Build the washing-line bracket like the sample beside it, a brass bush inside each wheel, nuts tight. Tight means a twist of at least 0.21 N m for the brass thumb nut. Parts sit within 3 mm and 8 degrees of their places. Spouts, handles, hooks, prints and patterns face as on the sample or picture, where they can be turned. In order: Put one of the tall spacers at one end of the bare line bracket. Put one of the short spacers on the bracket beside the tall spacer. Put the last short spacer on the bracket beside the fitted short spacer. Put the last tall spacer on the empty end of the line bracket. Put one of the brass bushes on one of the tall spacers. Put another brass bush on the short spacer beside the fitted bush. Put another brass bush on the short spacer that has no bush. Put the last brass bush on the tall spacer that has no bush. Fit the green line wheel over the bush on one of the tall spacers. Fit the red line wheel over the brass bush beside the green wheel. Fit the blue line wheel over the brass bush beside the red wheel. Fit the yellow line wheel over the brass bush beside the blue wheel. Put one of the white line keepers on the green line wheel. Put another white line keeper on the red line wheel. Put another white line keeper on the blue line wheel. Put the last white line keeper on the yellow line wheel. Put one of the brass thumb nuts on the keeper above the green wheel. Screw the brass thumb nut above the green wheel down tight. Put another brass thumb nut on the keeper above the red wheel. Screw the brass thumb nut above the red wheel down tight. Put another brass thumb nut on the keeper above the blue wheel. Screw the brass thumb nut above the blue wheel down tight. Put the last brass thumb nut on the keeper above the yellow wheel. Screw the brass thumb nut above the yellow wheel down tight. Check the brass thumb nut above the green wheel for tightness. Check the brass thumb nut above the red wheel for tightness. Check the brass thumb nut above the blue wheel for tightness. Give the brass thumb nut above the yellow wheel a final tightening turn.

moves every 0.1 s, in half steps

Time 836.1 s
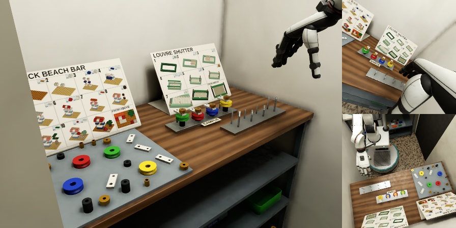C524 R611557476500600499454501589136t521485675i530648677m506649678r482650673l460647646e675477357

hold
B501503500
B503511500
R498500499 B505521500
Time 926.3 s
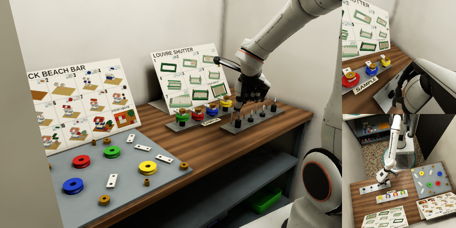C524 R572603491488599511553497585001t525551654i526581656m510564589r486561579l469560572e584489365

R500500500501500498500
hold
R500498500
R500500500
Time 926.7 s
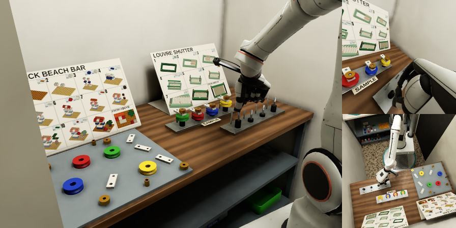C524 R572603491489599511553496585001t525551654i526581656m510564589r486561579l469560572e584489366

R500506500
R500510500
R501510498
R501506498
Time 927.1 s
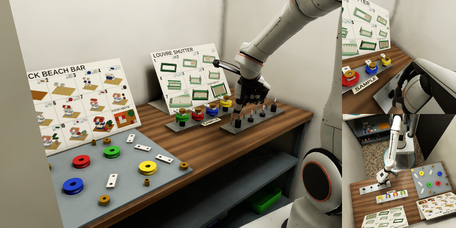C524 R572605491489599511553496585001t525551654i526581656m510564589r486561579l469560572e584489367

R501506498
R501506498
R500508500
R500510500
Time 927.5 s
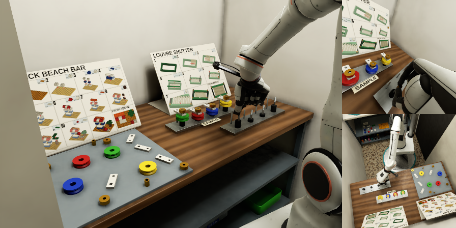C524 R572606491489599511553496585001t525551654i526581656m510564589r486561579l469560572e583489368

R501510498
R501510498
R501510498
R501510498
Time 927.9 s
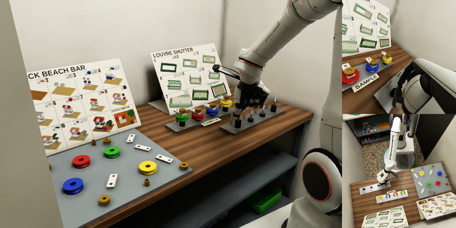C524 R572609491489599511553496585001t525551654i526581656m510564589r486561579l469560572e583490369

R501510498
R501510498
R500510500
R500510500
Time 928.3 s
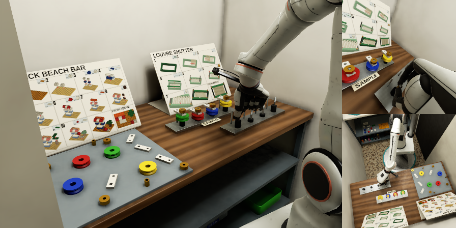C524 R572611491489599511553496585001t525551654i526581656m510564589r486561579l469560572e583490371

R501510498
R501510498
R500508500
R500508500
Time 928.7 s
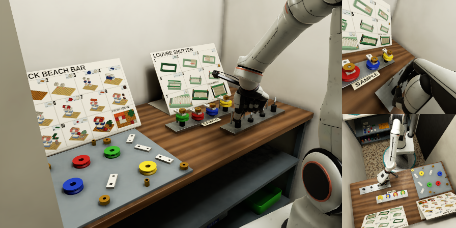C524 R572614491489599511553496585001t525551654i526581656m510564589r486561579l469560572e583490372

R501508498
R501506498
hold
hold
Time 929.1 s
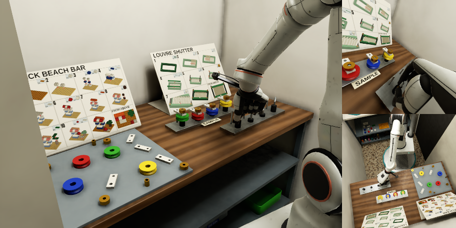C524 R572615491489599511553496585001t525551654i526581656m510564589r486561579l469560572e582490373

R501500498
hold
hold
Ri501494497
hold
R500502500
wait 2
Rt500503499i501496498
Rt500501500i500499500
Rt500499500i500501500
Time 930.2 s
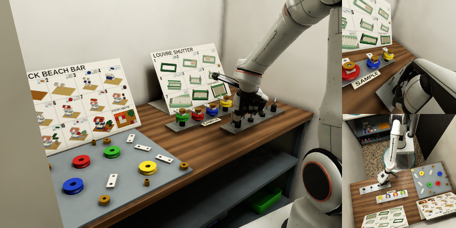C524 R572616491489599511553496585001t525550653i526581656m510564589r486561579l469560572e582491373

Rt500499500i500501500
Rt500498500i500502500
R501500498t500497500i500502500
Rt500497500i499503500
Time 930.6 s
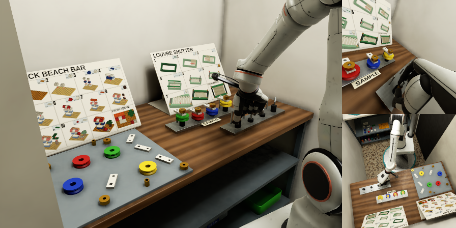C524 R572616491489599511553496585004t524548653i526584656m510564589r486561579l469560572e582491374

Rt500497500
Ri499502500m500499503r500499502l500499502
Rt500499501i500502500m500499508l500500504
Rt500500501m499497510r500497508l500498505
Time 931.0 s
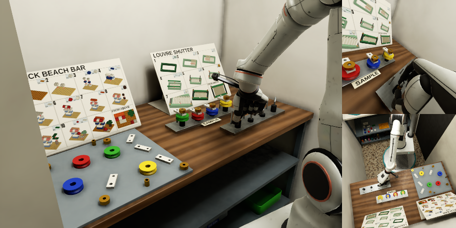C524 R572616491489599511553496585008t524545654i525586656m510563593r486560581l468559574e582491374

Rm499499510r500498505l501497508
Rm499500508r500496506l501498505
Rm500500503r500497505
Rm500500503r500498504l501500502
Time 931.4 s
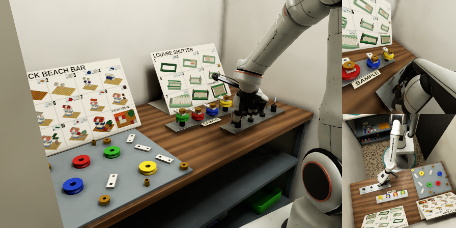C524 R572616491489599511553496585008t524546654i525588656m509562603r486556589l469557581e582491374

R500496500r500500503
R501480498r500501502l500500502
R499460497t500499500i499501500r500501502l500499502
R493432497r500501502
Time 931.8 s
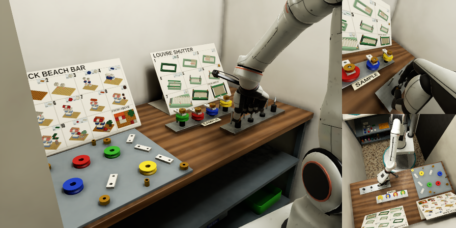C524 R572612491489599511553496585008t524546654i525588656m509561605r486556592l469556583e583490371

R480420496498500499500i500501500l501499501
R447440486496500498500
R409470478496500498500
R392492473496500498500
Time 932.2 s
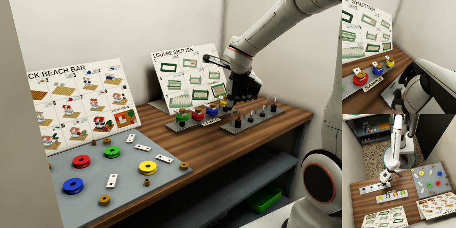C524 R561599489490599510553496585009t524545654i525589656m509561605r486557594l470555585e583489365

R389498474496500498500
R391502475496500498500
R391500475496500498500
R392500473496500500500
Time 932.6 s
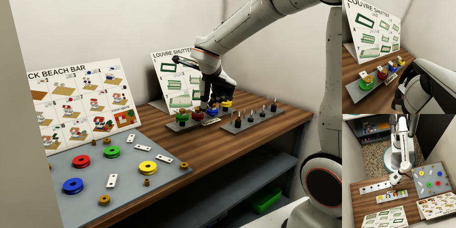C524 R537599483493599509554496584009t524545654i525589656m509561605r486557594l470555585e577490368

R392502473496498500500
R394502474496498500500
R392500473496500500500
R394500474496500500500
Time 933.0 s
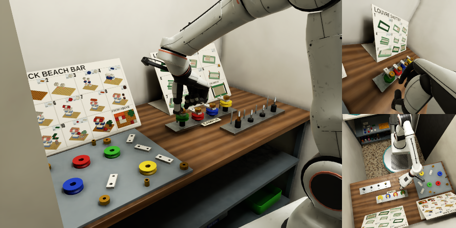C524 R513599477494600506554498584009t524545654i525589656m509561605r486557594l470555585e567493373

R394500474496500500500
R394500474496500500500
R394500474496498500500
R393500476496498500500
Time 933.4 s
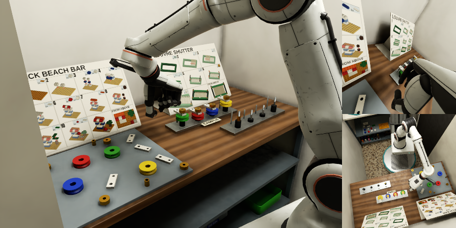C524 R490599471496600504554499584009t524545654i525589656m509561605r486557594l470555585e555498378

R394498474496500498500
R396500475
R394502474497500501500
R396506475
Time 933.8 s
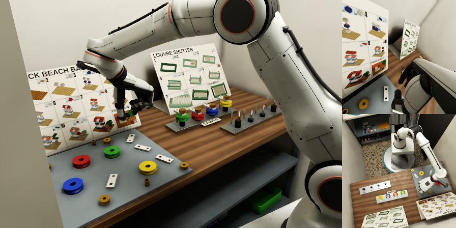C524 R466600466498600502555500584009t524545654i525589656m509561605r486557594l470555585e539508382

R396510475497500501500
R397520475496498500500
R403532478496498500500
R418550482
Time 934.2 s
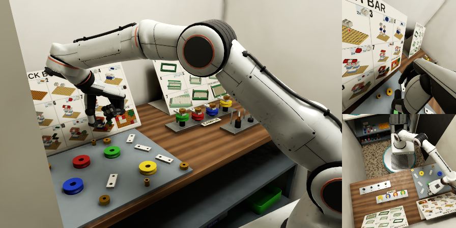C524 R443604460499600499555501584009t524545654i525589656m509561605r486557594l470555585e522525385

R436562486499500502500
R462558492
R486542496
R500520500
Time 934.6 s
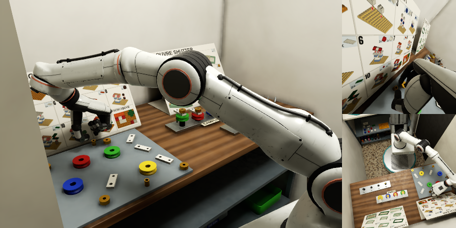C524 R433617458500600498555502584009t524545654i525589656m509561605r486557594l470555585e514538386

R504504502
hold
R502496501500500500500
hold
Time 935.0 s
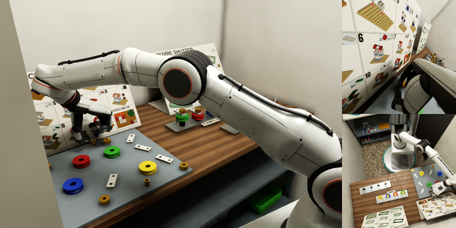C524 R433617458499600498555502584009t524545654i525589656m509561605r486557594l470555585e514538386

R503498499
R504500500
R506506502
R507512505
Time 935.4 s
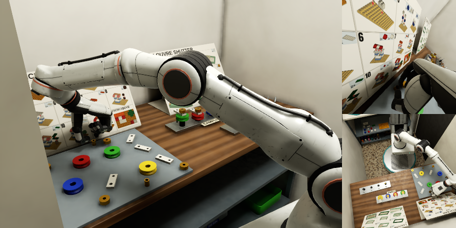C524 R434618458499600498555502584009t524545654i525589656m509561605r486557594l470555585e514538386

R507518505
R504520502
R503518499
R503514499
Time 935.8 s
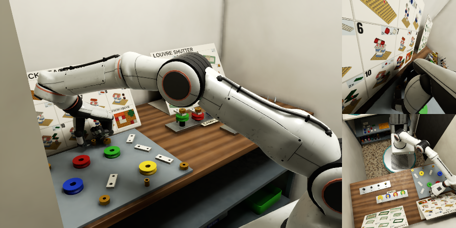C524 R434623459499600498555502584009t524545654i525589656m509561605r486557594l470555585e514539387

hold
hold
Rt500503500i500498500
Rt500505500i500495500
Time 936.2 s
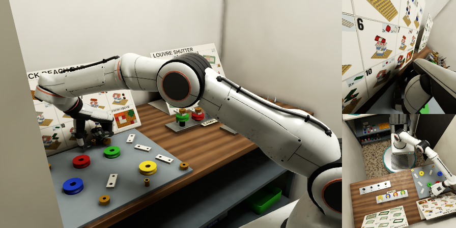C524 R434624459499600498555502584007t524546654i525588656m509561605r486557594l470555585e514539387

hold
Rt500503500i500495500
Rt500502500i501495500
Rt500502500i501495500
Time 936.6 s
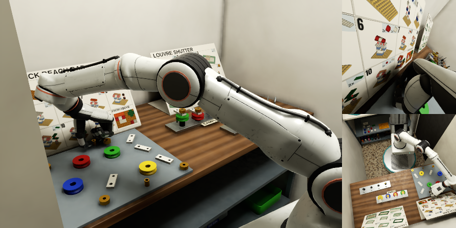C524 R434624459499600498555502584000t524550655i526583657m509561605r486557594l470555585e514539387

Rt500498500i500499500
Rt500500499i500498498r500501499l500500499
Rt501503498i501497497m500500496r500501496l500501497
Rt501506497i501495497r500500496l501501496
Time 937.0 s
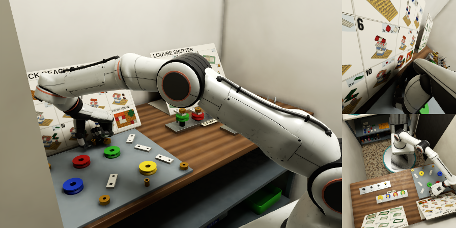C524 R434624459499600498555502584000t525550654i526581656m509561603r486557591l470556582e514539387

Rt501505498m500500495r500500496l501501496
Rm500500495r500500496l501501496
Ri500496499r499500496
Rt500505499m500500496r499501496l500501497
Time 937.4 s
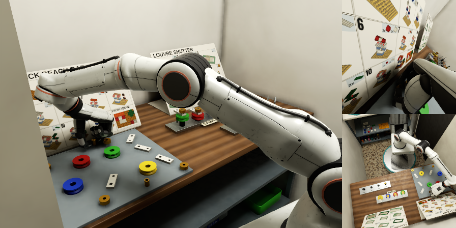C524 R434624459499600498555502584000t525551653i526581656m509561597r486557586l470557578e514539387

Ri501495499m500500496r500501496l500501497
hold
Rt501505498m500500496r500501496l500501497
hold
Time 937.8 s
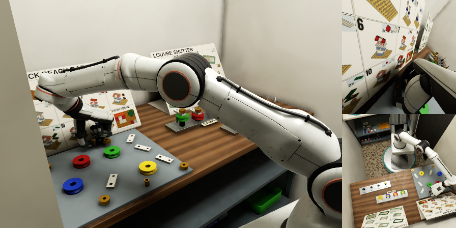C524 R434624459499600498555502584000t524551654i526581657m509562592r486558582l469559574e514539387

R503496499i500494497m500501497r499501498l500501498
Rm500502498r499502498
hold
hold
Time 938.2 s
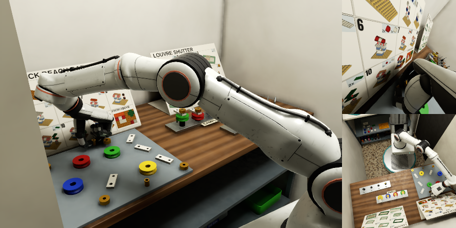C524 R434623459499600498555502584000t524551654i526581657m509563589r486560580l469559573e514539387

R504484500
R504468500
R511444500
R523428503
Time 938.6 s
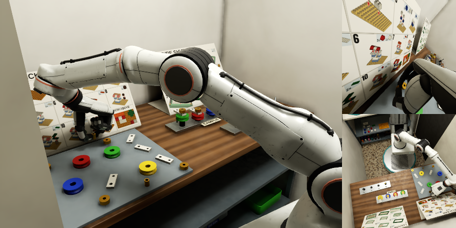C524 R435615459499600499555502584000t524551654i526581657m509563589r486560580l469559573e515536386

R547422512
R570428519
R587444525501500498500
R596460526
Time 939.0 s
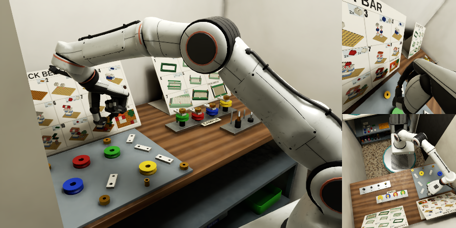C524 R451602464499600499554501584000t524551654i526581657m509563589r486560580l469559573e526521385

R603476529501500498500
R605484530
R604492527501500498500
R604494527
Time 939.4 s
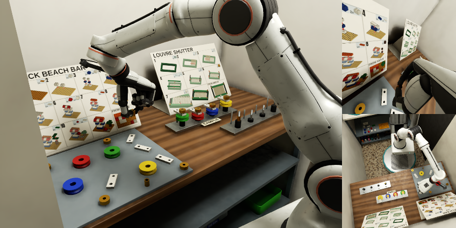C524 R473599470499600499554501584000t524551654i526581657m509563589r486560580l469559573e541507384

R604498527503500497500
R605498530
R605498530
R605496530501500498500
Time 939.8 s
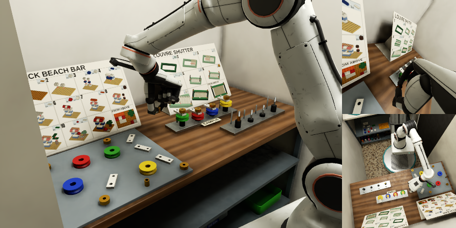C524 R496599477500600500553500585000t524551654i526581657m509563589r486560580l469559573e554499381

R606498528
R604498527502500496500
R607498531
R607496531503500497500
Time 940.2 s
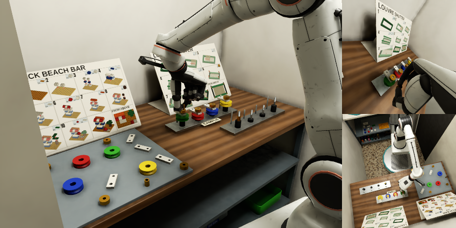C524 R519599484501600501553499585000t524551654i526581657m509563589r486560580l469559573e564495379

R604496527
R604498527
R605498530
R603498529503500499500
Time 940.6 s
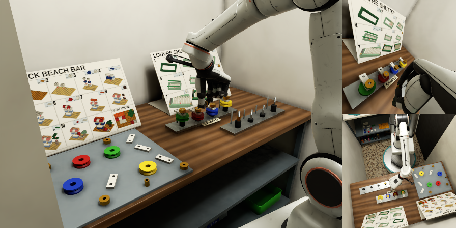C524 R541599490501600501553499585000t524551654i526581657m509563589r486560580l469559573e573492376

R605496530503500497500
R606498528503500497500
R604498527
R603498529
